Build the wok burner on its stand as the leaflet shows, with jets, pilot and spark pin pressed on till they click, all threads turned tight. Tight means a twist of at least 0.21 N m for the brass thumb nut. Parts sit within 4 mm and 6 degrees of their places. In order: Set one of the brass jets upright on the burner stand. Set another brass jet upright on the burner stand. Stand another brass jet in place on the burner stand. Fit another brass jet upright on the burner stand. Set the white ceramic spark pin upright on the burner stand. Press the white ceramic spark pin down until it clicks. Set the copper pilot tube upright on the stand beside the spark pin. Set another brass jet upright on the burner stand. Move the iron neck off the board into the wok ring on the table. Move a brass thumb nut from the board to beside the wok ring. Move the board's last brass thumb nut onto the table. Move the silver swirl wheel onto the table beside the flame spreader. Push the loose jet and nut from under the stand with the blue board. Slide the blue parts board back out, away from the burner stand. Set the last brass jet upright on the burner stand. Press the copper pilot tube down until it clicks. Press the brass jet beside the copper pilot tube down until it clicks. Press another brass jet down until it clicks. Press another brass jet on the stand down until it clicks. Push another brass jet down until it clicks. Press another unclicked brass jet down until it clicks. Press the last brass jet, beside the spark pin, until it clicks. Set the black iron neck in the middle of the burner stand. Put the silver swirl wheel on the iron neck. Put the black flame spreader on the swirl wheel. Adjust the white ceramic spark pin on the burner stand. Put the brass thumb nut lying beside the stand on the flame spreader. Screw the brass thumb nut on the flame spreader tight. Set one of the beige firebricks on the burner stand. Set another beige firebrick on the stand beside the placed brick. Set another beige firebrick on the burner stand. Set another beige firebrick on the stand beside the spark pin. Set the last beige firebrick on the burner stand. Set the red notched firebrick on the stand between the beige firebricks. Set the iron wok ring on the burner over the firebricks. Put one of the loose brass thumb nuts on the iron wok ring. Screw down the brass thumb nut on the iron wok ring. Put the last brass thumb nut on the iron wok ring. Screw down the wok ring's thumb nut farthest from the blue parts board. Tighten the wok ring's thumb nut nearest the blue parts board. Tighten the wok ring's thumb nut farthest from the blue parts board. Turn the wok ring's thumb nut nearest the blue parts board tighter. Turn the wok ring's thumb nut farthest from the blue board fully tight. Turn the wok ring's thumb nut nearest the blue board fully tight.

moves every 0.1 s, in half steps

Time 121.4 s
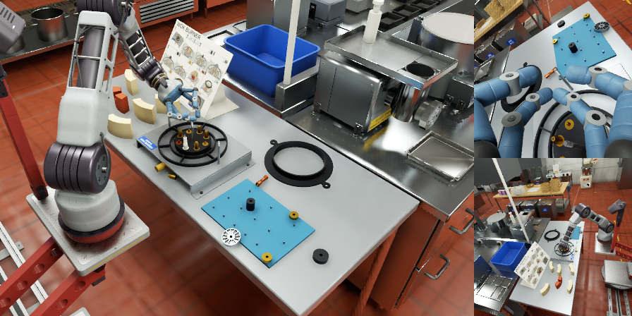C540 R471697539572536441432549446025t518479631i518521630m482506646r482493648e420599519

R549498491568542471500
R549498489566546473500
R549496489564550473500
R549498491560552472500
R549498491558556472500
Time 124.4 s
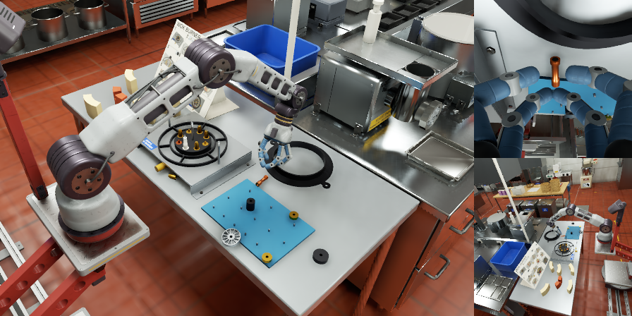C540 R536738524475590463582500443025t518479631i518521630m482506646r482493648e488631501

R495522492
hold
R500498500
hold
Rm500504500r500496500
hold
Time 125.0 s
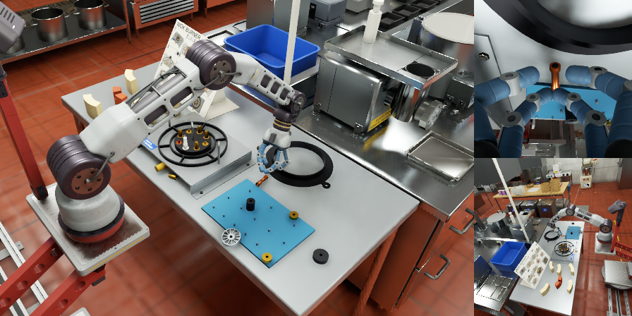C540 R535741523475590464582500443025t518479631i518521630m482507646r482492648e488631501

hold
Rm500504499r500496499
Rm500504499r500496499
Rm500505500
Rm500506501r500496499
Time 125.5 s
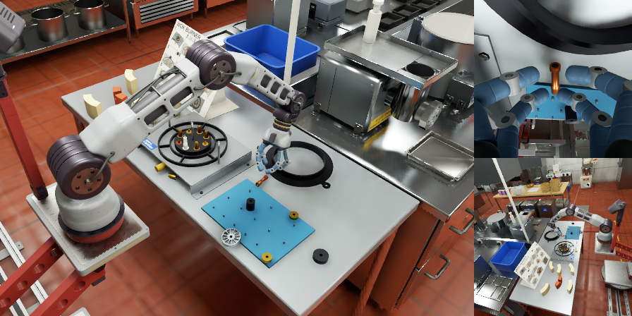C540 R535741523475590464582500443025t518479631i518521630m482513645r482486647e488631501

Rm500507501r500496500
Rm500506501r500495500
Rm500505501r500494501
Rr500496500
hold
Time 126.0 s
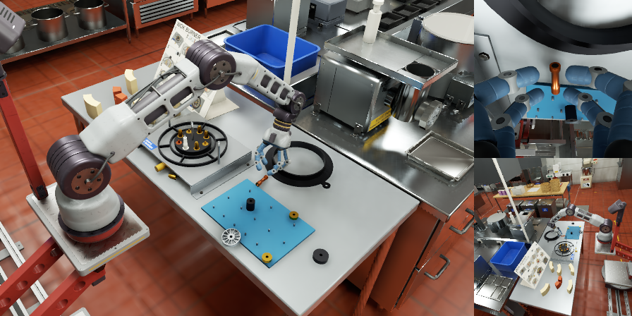C540 R535741523475590464582500443026t518479631i518521630m482521647r482480647e488631501

hold
R498510494
R495518488
R493528484
R491530483
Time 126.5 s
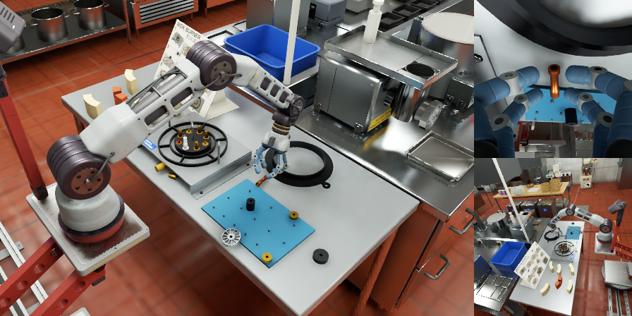C540 R534744521475590464582500443025t518479631i518521630m482521647r482479646e489632500

R491528485
R495520490
R498512496
hold
hold
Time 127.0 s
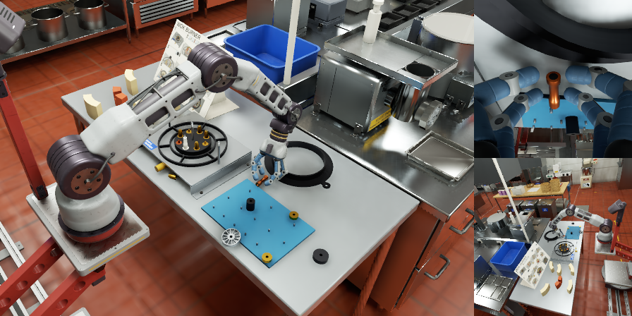C540 R533749519475590464582500443025t518479631i518521630m482521647r482479646e489633500

hold
R500498500
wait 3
Rm500495500r500504500
hold
Rm500494500r500505500
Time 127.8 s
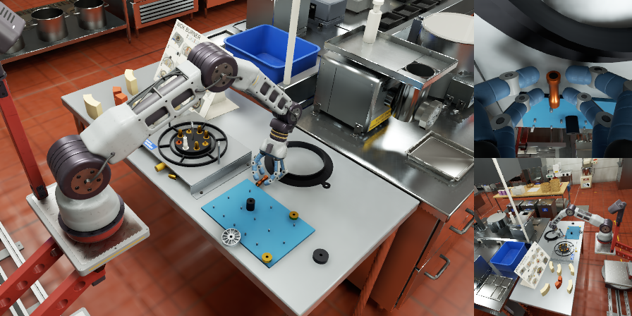C540 R533749519475590464582500443025t518479631i518521630m482518647r482481646e489633500

Rm500494499r500505500
Rm500494499r500505500
Rm500493498r500506499
Rm500494499r500506499
Rm500494498r500506498
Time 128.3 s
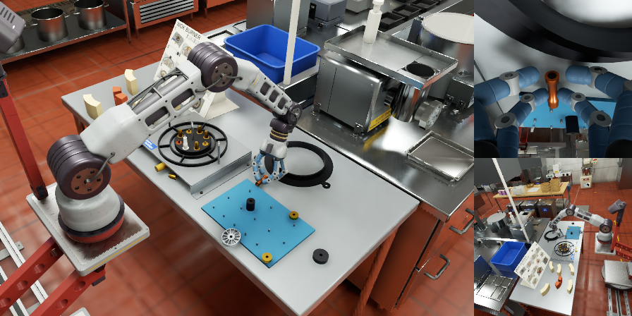C540 R533749519475590464582500443025t518479631i518521630m482512646r482487646e489633500

Rm500494498r500506498
hold
Rm500494498
hold
R502498500
R504486506
R507468512502498500500
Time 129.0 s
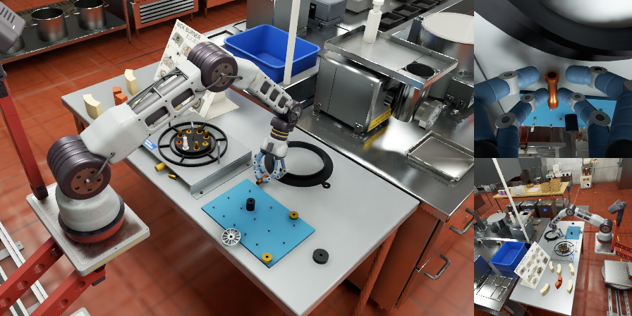C540 R534747520475590464582500443026t518479631i518521630m482511646r482487646e489632500

R501442514506488502500
R493418517510476501500
R481396515514458503500
R473384514516444505500
R467380512516438505500
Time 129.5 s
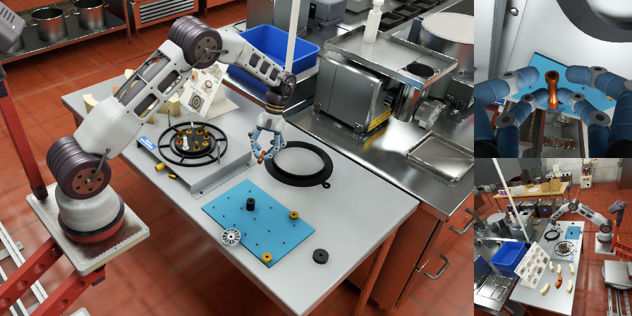C540 R530722524485593468597507476026t518479631i518521630m482511646r482487646e479614497

R465384512514434503500
R463398515512426501500
R459418513510422501500
R457440513508420501500
R457456511504418502500
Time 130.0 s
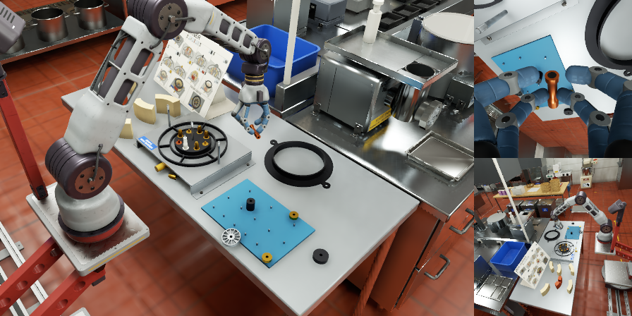C540 R520699527505596474589508545026t518479631i518521630m482511646r482487646e459592490

R455474511502418500500
R453486511500418500500
R453494513496418498500
R455498515494418496500
R457500513490418495500
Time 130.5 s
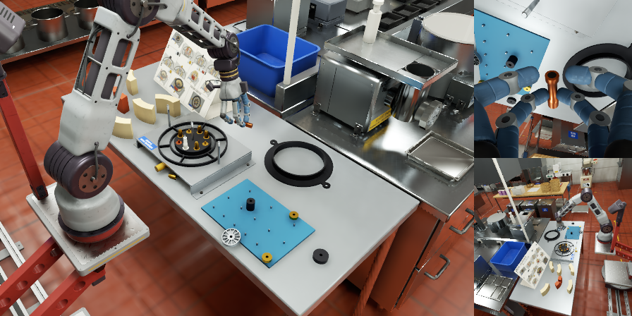C540 R509697530523596481540509591026t518479631i518521630m482511646r482487646e444582485

R457500513485420493500
R455500513481420491500
R455500513479422489500
R457500513475422488500
R457500513473424488500
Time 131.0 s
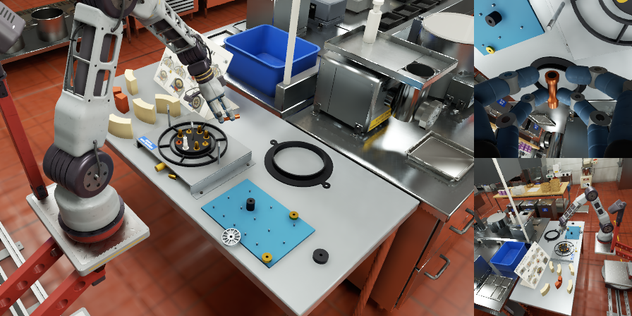C540 R498697534543590489470526592026t518479631i518521630m482511646r482487646e433578482

R457500513469426486500
R457502513467426484500
R457502513463428483500
R455500513461430483500
R455502515457434481500
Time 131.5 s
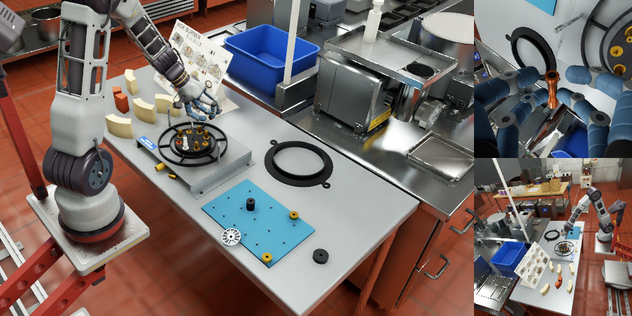C540 R485697538562578497427559534026t518479631i518521630m482511646r482487646e425576483

R457502513454436479500
R457504513452436479500
R457500513450438477500
R457502513446442476500
R457504513444446476500
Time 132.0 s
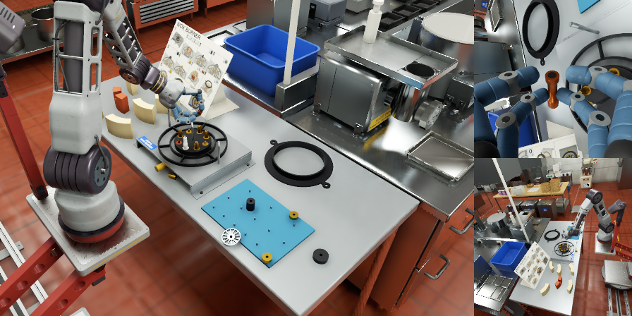C540 R474697542577563504443572461026t518479631i518521630m482511646r482487646e417578488

R457510513440450476500
R457516513438452474500
R457526513438452472500
R457532513438454472500
R457542515436458470500
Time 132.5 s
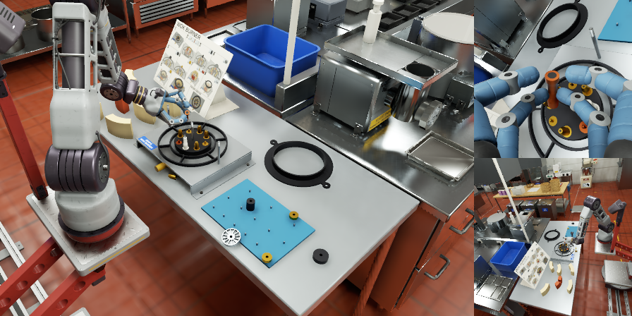C540 R463702545588546510488542410026t518479631i518521630m482511646r482487646e409585503

R457548513436462468500
R461558513440468472500
R469560510450476475500
R480556505469484484500
R492542501488494495500
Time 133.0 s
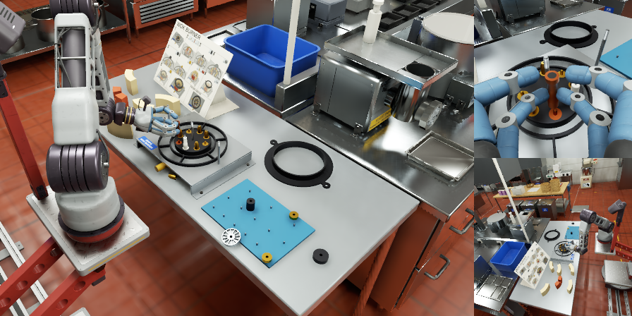C540 R455716548594531515515500401026t518479631i518521630m482511646r482487646e398603523

R500522500
R500508500500500500500
hold
hold
R502506500
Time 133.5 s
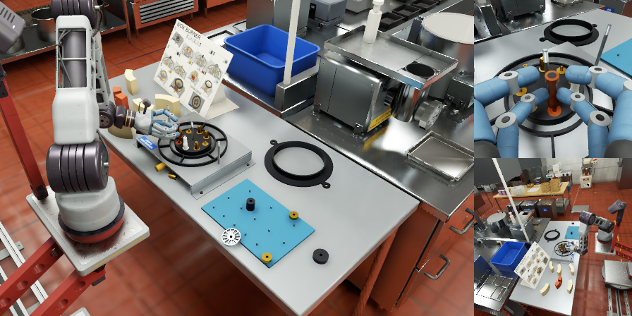C540 R455718548594531514515500401026t518479631i518521630m482511646r482487646e398606526

R502512498
R500510498
R500506500
R500506500
R500506500
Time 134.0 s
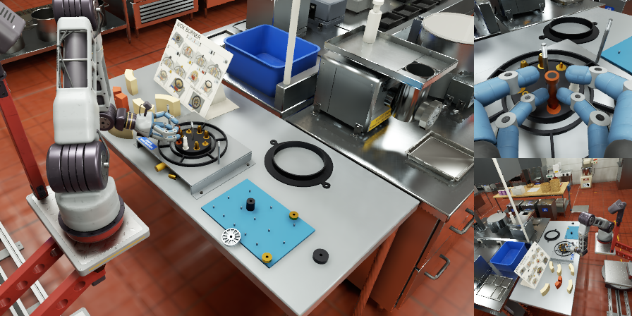C540 R455721548594531514515500401026t518479631i518521630m482511646r482487646e398608527

R500506500
R500508500
R500508500
R500506500
R500504500
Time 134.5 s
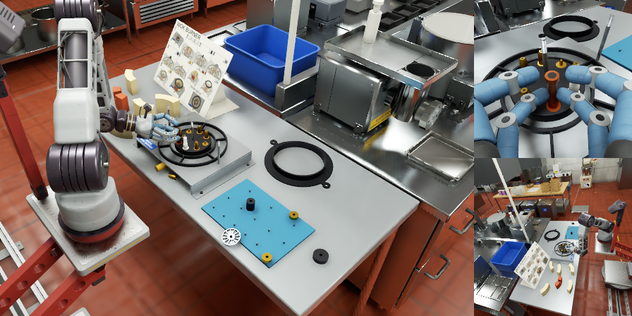C540 R455723548594531514515500401026t518479631i518521630m482511646r482487646e398610529

hold
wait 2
Rm500504499r500496499
hold
hold
Rm500505500r500495500
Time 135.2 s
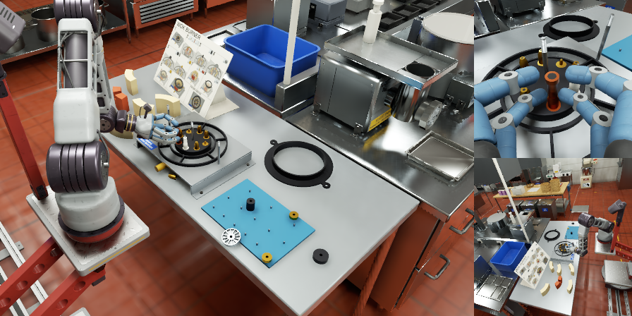C540 R455723548594531514515500401026t518479631i518521630m482514645r482484645e398610529

Rm500506501r500494501
Rm500507501r500494501
Rm500506501
hold
hold
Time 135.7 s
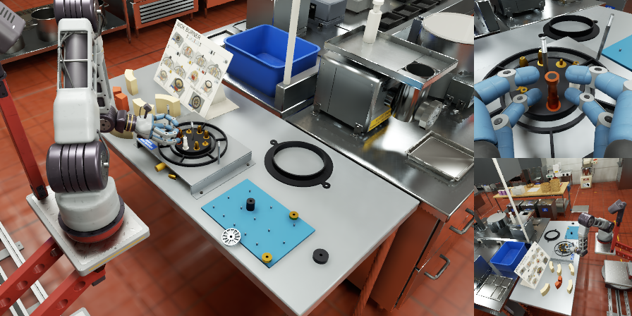C540 R455723548594531514515500401026t518479631i518521630m482522646r482478646e398610529

R500490500
R500478500
R500460500
R500450500
R500456500
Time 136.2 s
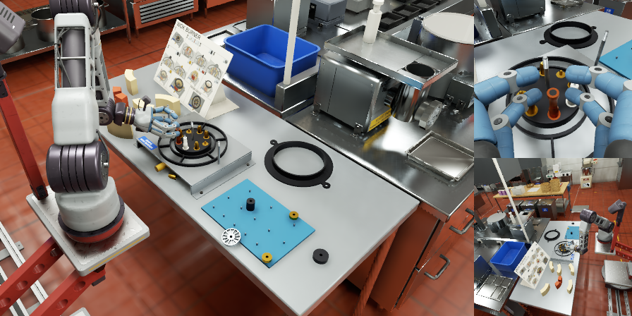C540 R455714548594531514515500401025t518479631i518521630m482523646r482478646e398603523

R500470500
R500484500
hold
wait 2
Rt500498502i500502502m500503501r500497501
Rt500486511i500513511m500515504r500485504
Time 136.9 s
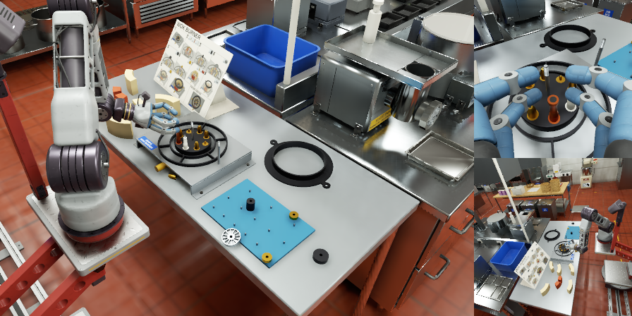C540 R455711548594531514515500401026t518479631i518521631m482523647r482477647e399600520

Rt500467517i500533517m500533504r500467504
Rt500456513i500541514m500543500r500456500
Rt500463504i500536506m500537496r500462496
Rt500480499i500525499
Rt500491498
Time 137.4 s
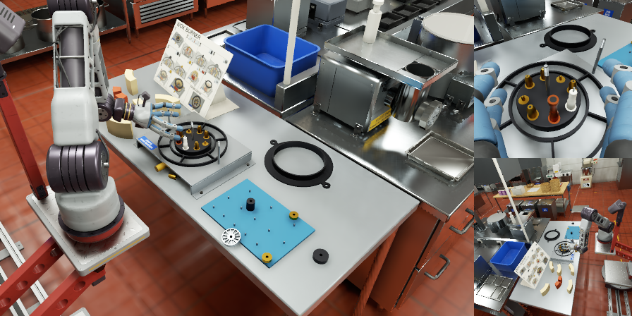C540 R455711548594531514515500401123t518429647i518568648m482571648r482429648e399600520

Rr500497499
Rt500498500
hold
hold
R500486500
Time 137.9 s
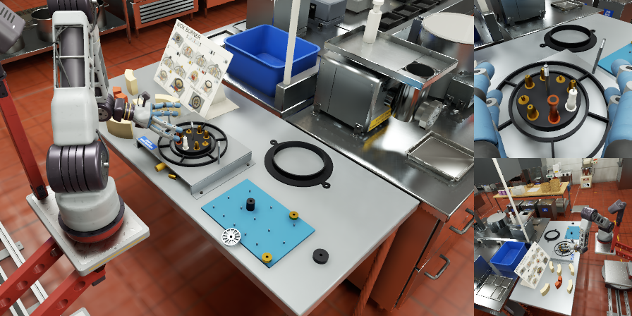C540 R455711548594531514515500401126t518426647i518574646m482574647r482426647e399600520

R500468500
R500456500
R500454500
R500466500
hold
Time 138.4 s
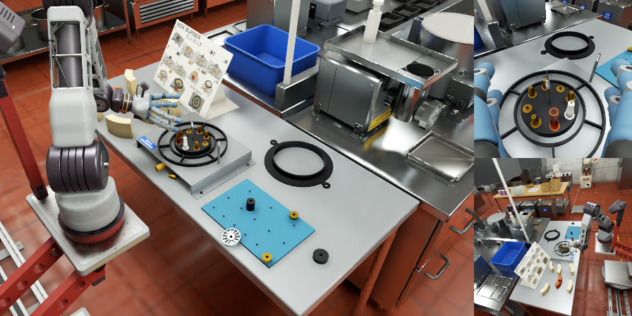C540 R455701548594531514515500401126t518426647i518574646m482574647r482426647e400592512

R500498500
hold
hold
B500503500
B500509500
B500517500
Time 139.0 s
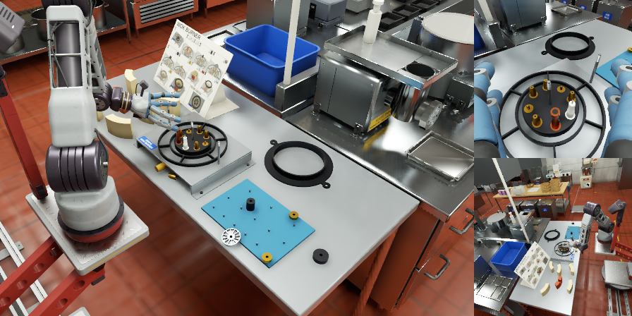C540 R454701549594531514515500401126t518426647i518574646m482574647r482426647e399592513

B500525500
B500532500
B500539500
B500546500
B499552500
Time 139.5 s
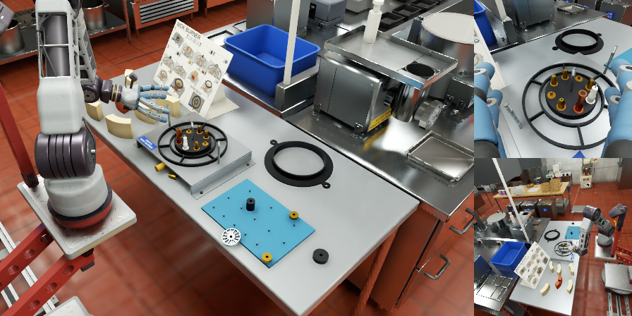C540 R442701562594531514515500401126t518426647i518574646m482574647r482426647e386592526

B499557500
B500562499
B500566499
B500568500
B500570500
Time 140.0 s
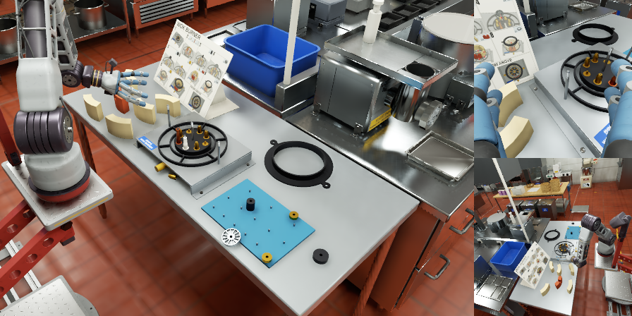C540 R419701587594531514515500401126t518426647i518574646m482574647r482426647e364592550

B499572500
B499573500
B500572500
B500570499
B500568499
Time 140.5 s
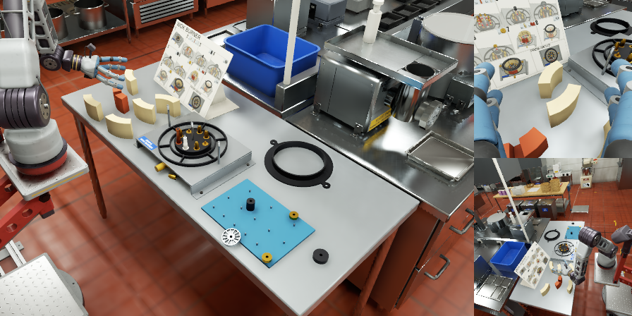C540 R393701615594531514515500401126t518426647i518574646m482574647r482426647e337592579

B500565500
B499561500
B499557500
B500551500
B500545500
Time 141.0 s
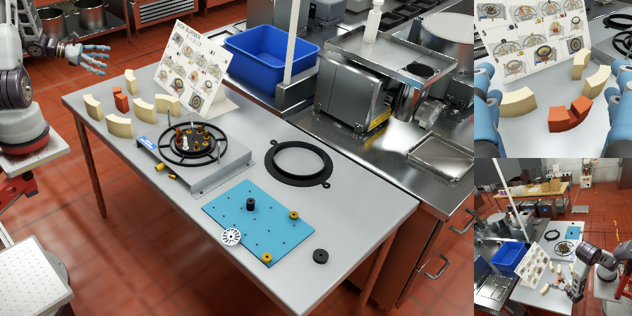C540 R373701636594531514515500401126t518426647i518574646m482574647r482426647e316592602

B500538500
B500532500
B500524500
B500516500
B500508500
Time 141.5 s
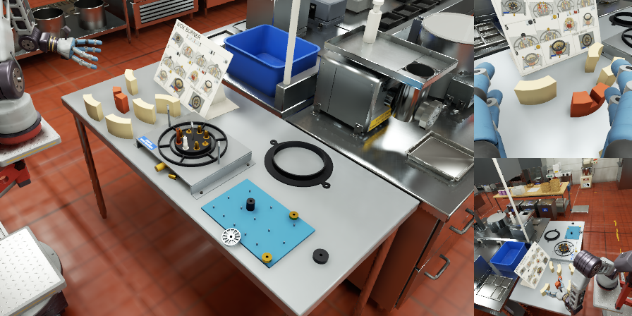C540 R360701650594531514515500401126t518426647i518574646m482574647r482426647e305592614

hold
hold
hold
hold
R500500498502502500500
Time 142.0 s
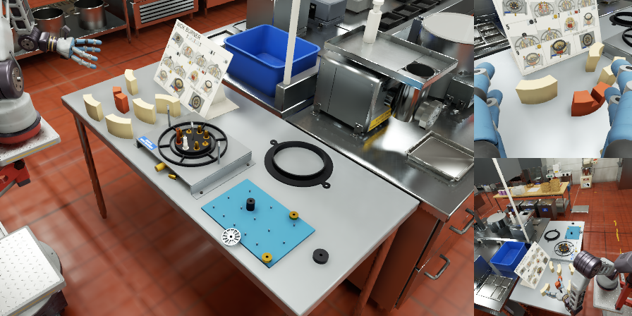C540 R360701650594531514515500401126t518426647i518574646m482574647r482426647e305592614

R503502492506508502500
R509504483514518505500
R518508469529536508500
R525510456541552511500
R526512448549562511500
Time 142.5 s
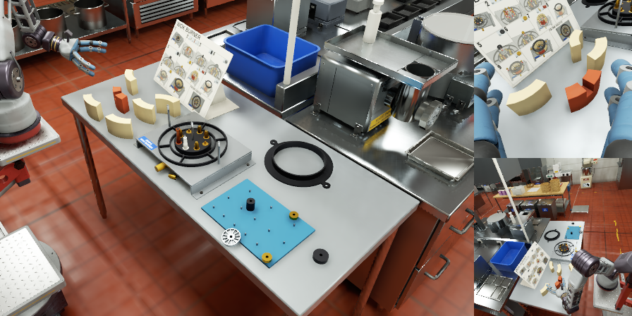C540 R364703641593536493484524404126t518426647i518574646m482574647r482426647e308592614

R528510446551568506500
R528512448550570504500
R528512448548570503500
R529510450546572499500
R529510452544574495500
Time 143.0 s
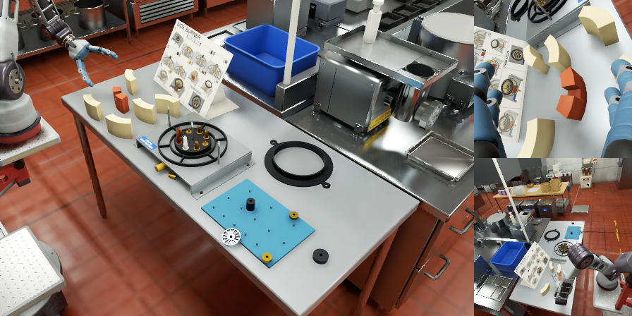C540 R371706626575550457434559453126t518426647i518574646m482574647r482426647e319591613

R527510452542574493500
R527510452540574493500
R529508454535576491500
R529508454533578490500
R527510454529578488500
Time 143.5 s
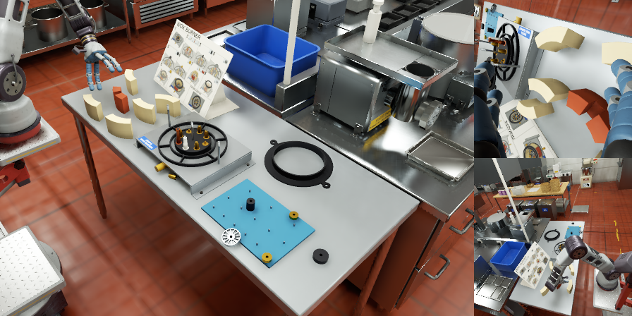C540 R378709613540565435432568527126t518426647i518574646m482574647r482426647e334589608

R527510452527580486500
R527510454523580486500
R527508454521580486500
R527508454519582487500
R527508454515582487500
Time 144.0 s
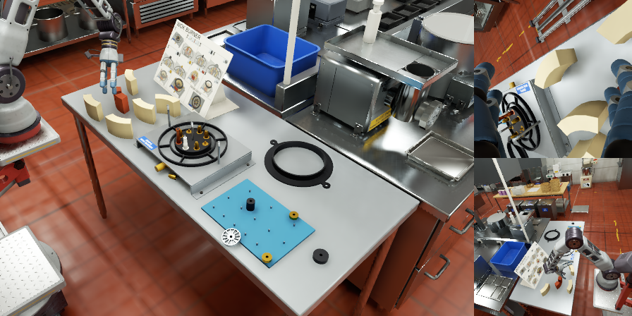C540 R384712601497576436483563576126t518426647i518574646m482574647r482426647e350589598

R527510454511582487500
R527510452509584487500
R527508452507584489500
R525508452505584490500
R525510452501584492500
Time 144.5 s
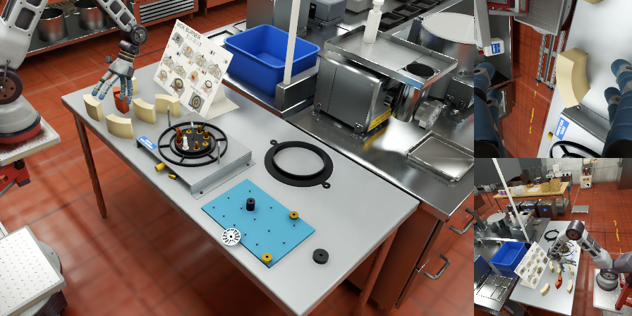C540 R389715589463583458549556567126t518426647i518574646m482574647r482426647e365589584

R525510452500586494500
R525510452500586496500
R523508450498584498500
R523510450496584502500
R523510450496584504500
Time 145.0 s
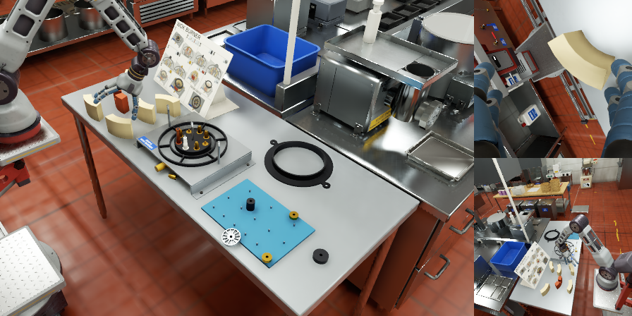C540 R395718577444583495582556509126t518426647i518574646m482574647r482426647e376590567

R523510450496584506500
R521510450495584508500
R521512450495584510500
R519510451495584512500
R519510451495584516500
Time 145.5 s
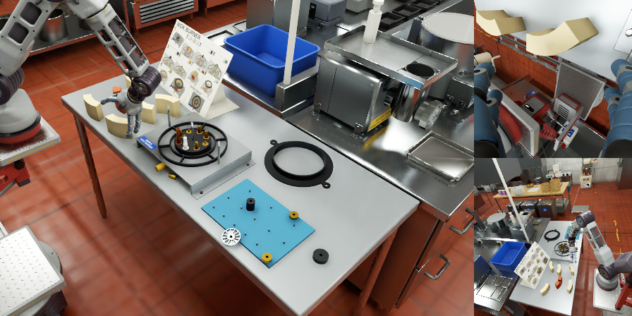C540 R401720565449578536558562448126t518426647i518574646m482574647r482426647e381593546

R521512450495582520500
R520512448498582522500
R518512449500582524500
R519510451500580526500
R519512451502580528500
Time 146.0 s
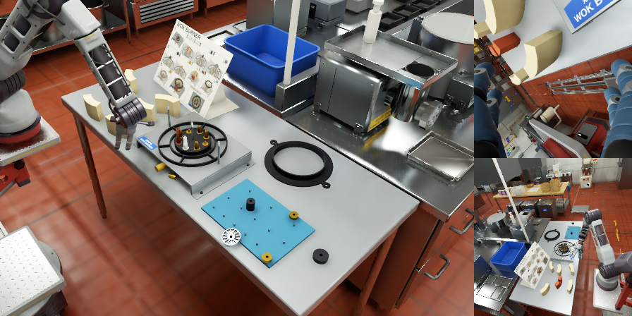C540 R407723553472569566491567426126t518426647i518574646m482574647r482426647e383596526

R518512449504580528500
R518512449506578530500
R518512449508576533500
R520512448510576535500
R520514448514576535500
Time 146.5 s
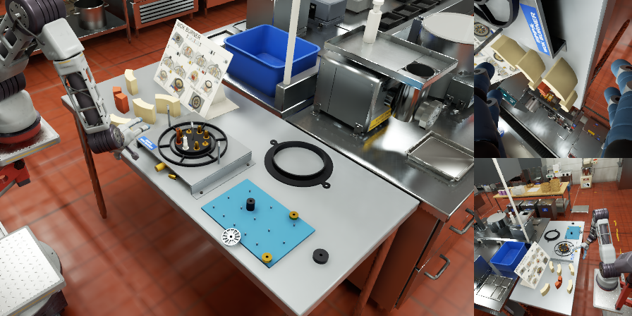C540 R413726539507560579428558462126t518426647i518574646m482574647r482426647e380600509

R520514448516576535500
R520512446516576535500
R520512444521574537500
R522514444523574537500
R524514444525572536500
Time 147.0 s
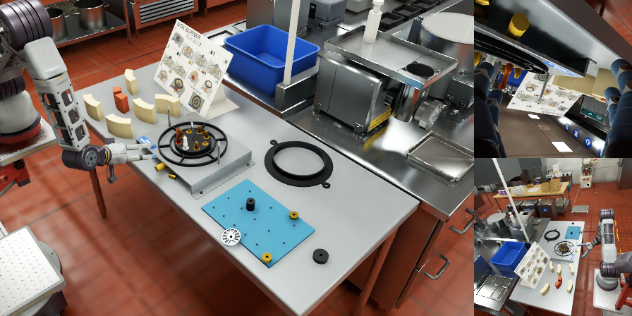C540 R420729525542554573409529531126t518426647i518574646m482574647r482426647e375605496

R524514444528572534500
R524520444528568532500
R521538460522552523500
R519554483513532513500
R514556497506514506500
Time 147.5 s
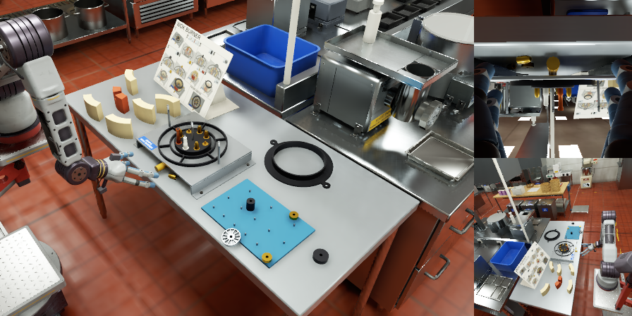C540 R427739515561553559431500572126t518426647i518574646m482574647r482426647e376612488

R508544503
R504524504
hold
hold
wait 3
R502500498
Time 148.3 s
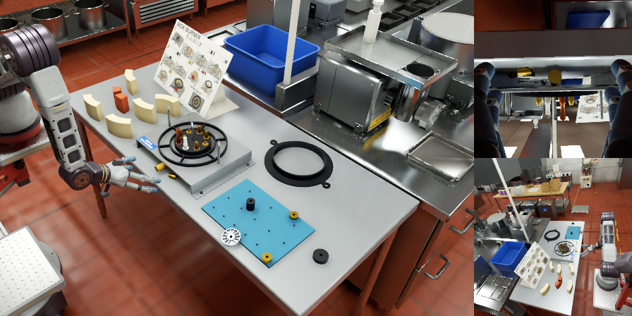C540 R427743515562552559431500572126t518426647i518574646m482574647r482426647e379617486

hold
hold
hold
R498490498
R496478496
R494460494
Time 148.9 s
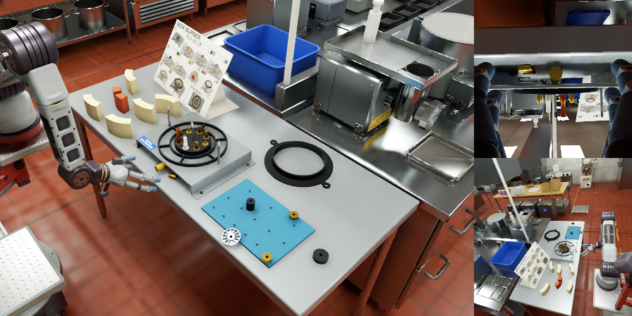C540 R427741514562552559431500572126t518426647i518574646m482574647r482426647e378615487

R491452493500502502500
R493456492
R496470496
R498486498
hold
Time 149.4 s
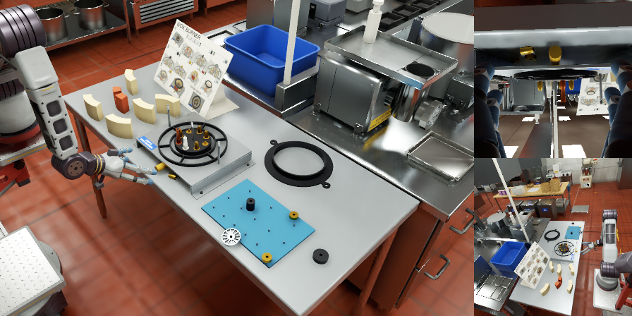C540 R426732513562553558432500573126t518426647i518574646m482574647r482426647e373607490

R500500500
hold
Rt500501500r500501500
Rt500516506i500492504m500492504r500509504
Rt500549510i500470510m500470509r500527509
Rt500579502i500449510m500447510r500550510
Rt500595479i500448506m500448506r500550506
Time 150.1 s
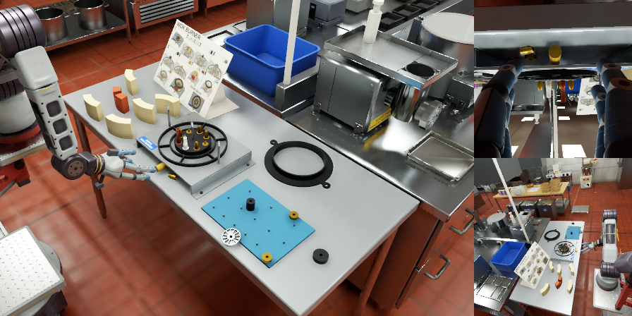C540 R426732513562553558431500573087t518456656i518559653m482558653r482440653e372607490

Rt500571472i500465501m500465501r500542501
Rt500538478m500484499r500524498
Rm500489498
Rt500516487i500483499
Rt500499500i500499500r500496500
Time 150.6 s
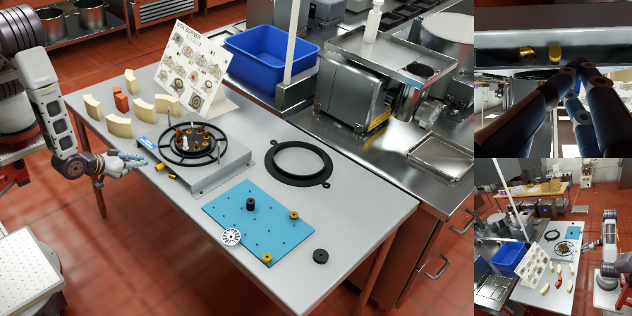C540 R426732513562553558431500573000t518525643i518534658m482512656r482490655e372607490

Rt500494503i500504500r500496500
Rm500499500
Rt500497500i500504500r500493501
Rt500491504i500504499r500490502
Rt500486506i500504499r500490501
